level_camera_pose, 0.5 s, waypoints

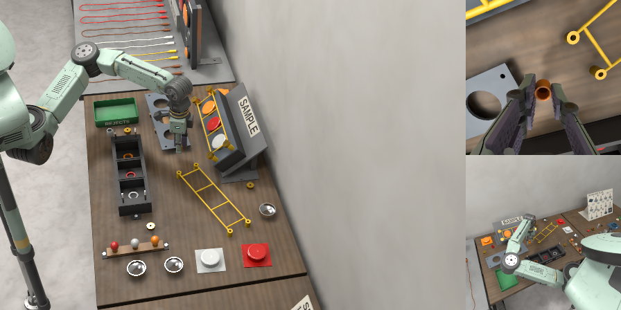R -104 1357 1435, 1 100 0, -11 0 -99, 20. Base. Camera 1423, 4 70 72, 100 -6 0
R474839609501600500489500401020 B500500500

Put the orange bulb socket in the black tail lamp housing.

R432832606500600499521499402013
